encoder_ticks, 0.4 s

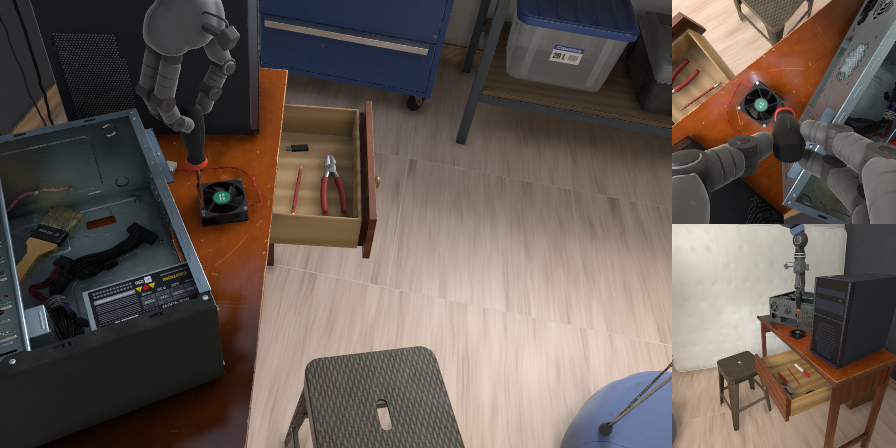R joints 120 60 -133 65 -79 20 76, 779 -801 927, 3 1 -100, 96 26 3, 22, tips 0 -20 174, 15 24 177, -15 25 177. Torso joints 601. Camera 1034 -144 1470, -42 -51 -75, -82 56 8
3416,2736,531,2786,1148,2274,2910,22,0,-20,174,15,24,177,-15,25,177,601

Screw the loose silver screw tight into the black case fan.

3449,2711,444,2779,1188,2336,2405,7,0,8,160,15,0,168,-15,-1,167,600
